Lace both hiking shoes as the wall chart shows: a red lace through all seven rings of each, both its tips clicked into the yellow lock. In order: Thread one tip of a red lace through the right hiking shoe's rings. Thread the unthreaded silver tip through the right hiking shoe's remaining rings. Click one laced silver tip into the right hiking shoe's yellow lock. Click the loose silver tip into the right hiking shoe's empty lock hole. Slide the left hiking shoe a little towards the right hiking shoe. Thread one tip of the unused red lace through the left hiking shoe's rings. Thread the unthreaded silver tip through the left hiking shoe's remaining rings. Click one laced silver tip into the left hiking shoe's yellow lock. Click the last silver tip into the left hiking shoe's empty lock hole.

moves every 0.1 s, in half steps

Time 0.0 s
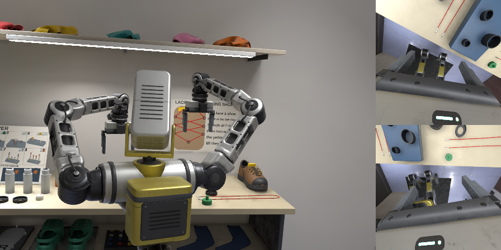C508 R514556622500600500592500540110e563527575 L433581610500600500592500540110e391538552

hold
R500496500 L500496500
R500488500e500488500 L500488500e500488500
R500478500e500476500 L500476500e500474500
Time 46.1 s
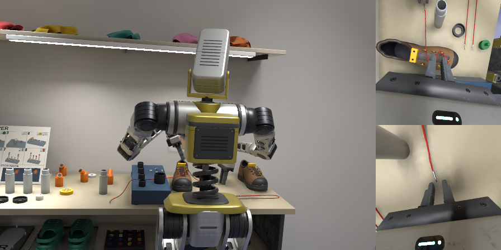C508 R556639712487599496470500595020e595576650 L501601685542591502504500400013e441580630

hold
hold
hold
hold
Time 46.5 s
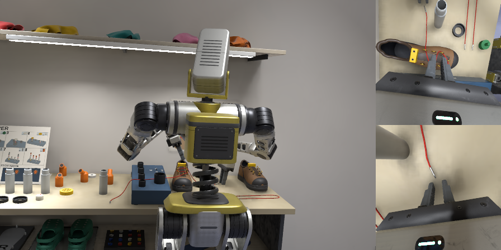C508 R556639712487599496470500595020e595576650 L501601685542591502504500400013e441580630

hold
R497454500500502503500 L465500469495480504519
R496408498500504503500 L429502439492460509500e427516451
R495390497500504503500 L414502428490452510500e407500441
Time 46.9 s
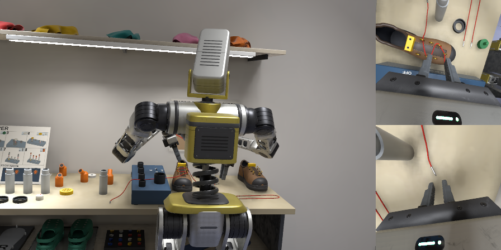C508 R555629712485599496472499596020e598573651 L494601679539592505519498402032e433582624

R493394495498504504500 L417502425487450510500e409490437
R488404494 L419504427487452510500e412480435
R476416489498502504493 L417504425487452510500e415474432
R451440477496506508500 L414504425487452510500e426474426
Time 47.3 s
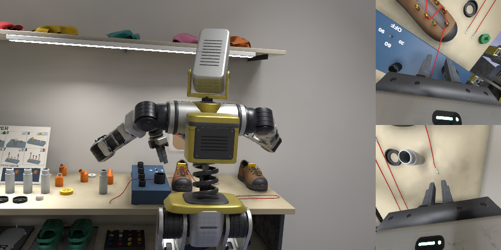C508 R553610710483598496474499596016e601567653 L478602665530595510550493413032e414579610

R428464468497510512500 L416502427487452510500
R412484460497512512500 L417502425487452510500
R404494456497512512500 L416502424487452510500
R400498455498512514500 L416502427487452510500
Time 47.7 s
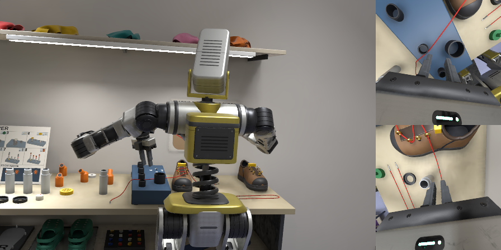C508 R534602701473596496482500598013e596570653 L457602646518598510581491442032e400571591

R403496455498512514500e469520499 L419502427487452510500
R415498461497510512500 L428502435489458509500
R427498466497508510500 L437502443491464507500
R428498468499508508500 L442502447492466506500
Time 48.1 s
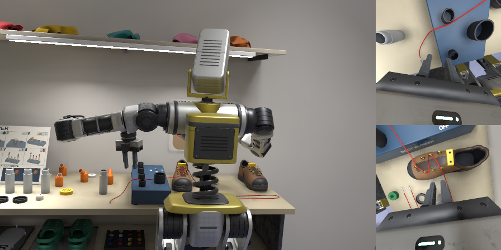C508 R515602692465593497490500600013e588574653 L441603631509599507596494472032e391550572

R424498466499508511500 L442504447491466507500e496324457
R422496463499508511500 L441508445492462509500
R444498475498506507500 L443520451493464508500
R477498490 L452538456494472505500
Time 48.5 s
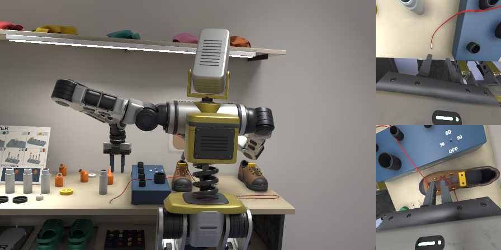C508 R499601685458591498496500600013e580577652 L429606619502600502600498500032e393517564

L466560471495484504500
R500500500501500502500 L482578484497494502500
L492590493
L497594500
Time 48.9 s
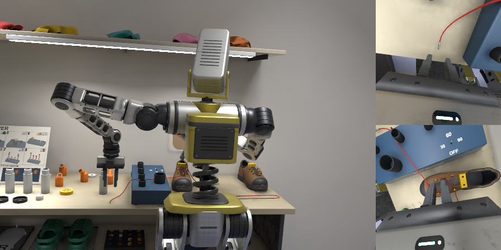C508 R499601685457590499496500600013e580577652 L424622615500600500600500507032e391525566

L500566500
L502526499
hold
hold
